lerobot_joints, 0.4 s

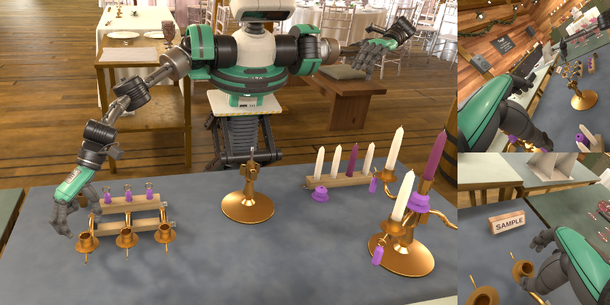R joints 67 54 -41 56 40 -64 59, 655 -572 129, 19 13 -97, 52 -85 -1, 56, tips 15 11 124, 23 82 126, 6 83 125, -10 41 65, -22 39 60. L joints 126 105 -88 124 141 -62 -40, 382 263 392, 25 -44 -87, -43 75 -50, 96, tips 15 12 123, 21 -106 124, 4 -106 125, -13 -107 122, -28 -104 102. Torso joints 206. Base. Camera 1386 -409 716, -85 21 -49, 22 97 4
{"right_j1.pos": 66.8, "right_j2.pos": 53.7, "right_j3.pos": -40.8, "right_j4.pos": 55.5, "right_j5.pos": 39.9, "right_j6.pos": -64.2, "right_j7.pos": 59.1, "right_grip.pos": 58, "right_thumb_x.pos": 14.8, "right_thumb_y.pos": 11.3, "right_thumb_z.pos": 124.4, "right_index_x.pos": 23.5, "right_index_y.pos": 82.3, "right_index_z.pos": 125.8, "right_middle_x.pos": 6.4, "right_middle_y.pos": 82.5, "right_middle_z.pos": 125.5, "right_ring_x.pos": -9.7, "right_ring_y.pos": 40.7, "right_ring_z.pos": 65.4, "right_little_x.pos": -21.6, "right_little_y.pos": 38.7, "right_little_z.pos": 59.5, "left_j1.pos": 125.7, "left_j2.pos": 104.8, "left_j3.pos": -88.3, "left_j4.pos": 123.6, "left_j5.pos": 141.3, "left_j6.pos": -61.8, "left_j7.pos": -39.8, "left_grip.pos": 100, "left_thumb_x.pos": 15.1, "left_thumb_y.pos": 12.0, "left_thumb_z.pos": 123.1, "left_index_x.pos": 21.1, "left_index_y.pos": -105.7, "left_index_z.pos": 124.2, "left_middle_x.pos": 4.0, "left_middle_y.pos": -106.2, "left_middle_z.pos": 125.3, "left_ring_x.pos": -12.5, "left_ring_y.pos": -106.9, "left_ring_z.pos": 121.5, "left_little_x.pos": -28.1, "left_little_y.pos": -104.4, "left_little_z.pos": 102.2, "t1.pos": 205.7, "forward.pos": 0.0, "left.pos": 0.0, "turn_left.pos": 0.0}

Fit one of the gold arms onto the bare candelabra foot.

{"right_j1.pos": 64.8, "right_j2.pos": 52.9, "right_j3.pos": -40.4, "right_j4.pos": 53.3, "right_j5.pos": 40.2, "right_j6.pos": -62.0, "right_j7.pos": 59.8, "right_grip.pos": 41, "right_thumb_x.pos": 14.9, "right_thumb_y.pos": 20.4, "right_thumb_z.pos": 124.4, "right_index_x.pos": 23.5, "right_index_y.pos": 73.8, "right_index_z.pos": 125.8, "right_middle_x.pos": 6.4, "right_middle_y.pos": 73.8, "right_middle_z.pos": 125.3, "right_ring_x.pos": -9.7, "right_ring_y.pos": 40.8, "right_ring_z.pos": 64.9, "right_little_x.pos": -21.2, "right_little_y.pos": 38.9, "right_little_z.pos": 59.0, "left_j1.pos": 125.7, "left_j2.pos": 104.7, "left_j3.pos": -88.3, "left_j4.pos": 123.5, "left_j5.pos": 141.3, "left_j6.pos": -61.8, "left_j7.pos": -39.8, "left_grip.pos": 100, "left_thumb_x.pos": 15.1, "left_thumb_y.pos": 12.0, "left_thumb_z.pos": 123.1, "left_index_x.pos": 21.1, "left_index_y.pos": -105.7, "left_index_z.pos": 124.2, "left_middle_x.pos": 4.0, "left_middle_y.pos": -106.2, "left_middle_z.pos": 125.3, "left_ring_x.pos": -12.5, "left_ring_y.pos": -106.9, "left_ring_z.pos": 121.5, "left_little_x.pos": -28.1, "left_little_y.pos": -104.4, "left_little_z.pos": 102.2, "t1.pos": 205.7, "forward.pos": 0.0, "left.pos": 0.0, "turn_left.pos": 0.0}
